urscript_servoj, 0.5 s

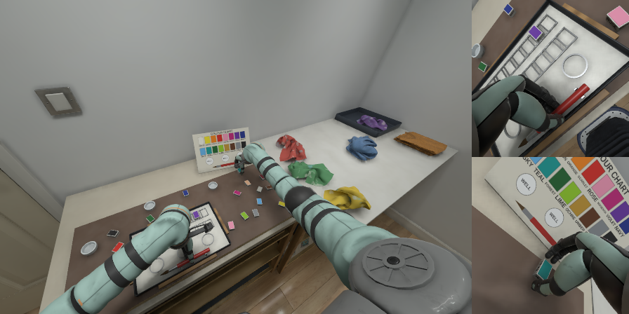R joints 47 32 -7 46 48 -61 20, 653 -401 35, 0 0 -100, 99 -13 0, 41, tips 13 13 104, 18 66 105, 4 66 105. L joints 51 10 -57 91 81 -123 118, 368 -54 41, -50 -3 -87, -87 -2 50, 9, tips 13 -27 105, 18 -48 106, 3 -48 105. Torso joints 286. Base. Camera 114 -46 627, 67 -41 -62, -49 -87 4
servoj([0.8175, 0.5641, -0.1261, 0.8030, 0.8291, -1.0702, 0.3524]) # right
rq_move(126) # right
set_thumb([0.013, 0.013, 0.104]) # right
set_index([0.018, 0.066, 0.105]) # right
set_middle([0.004, 0.066, 0.105]) # right
servoj([0.8844, 0.1747, -1.0022, 1.5921, 1.4104, -2.1540, 2.0589]) # left
rq_move(228) # left
set_thumb([0.013, -0.027, 0.105]) # left
set_index([0.018, -0.048, 0.106]) # left
set_middle([0.003, -0.048, 0.105]) # left
set_torso([0.286])
set_base([0.000, 0.000, 0.0000])

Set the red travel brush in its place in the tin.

servoj([0.8180, 0.5623, -0.1273, 0.7939, 0.8277, -1.0605, 0.3462]) # right
rq_move(163) # right
set_thumb([0.013, 0.019, 0.104]) # right
set_index([0.018, 0.061, 0.105]) # right
set_middle([0.004, 0.060, 0.105]) # right
servoj([0.8831, 0.1723, -1.0033, 1.5861, 1.4039, -2.1476, 2.0530]) # left
rq_move(223) # left
set_thumb([0.013, -0.025, 0.105]) # left
set_index([0.018, -0.049, 0.106]) # left
set_middle([0.003, -0.050, 0.106]) # left
set_base([0.000, 0.000, -0.0003])
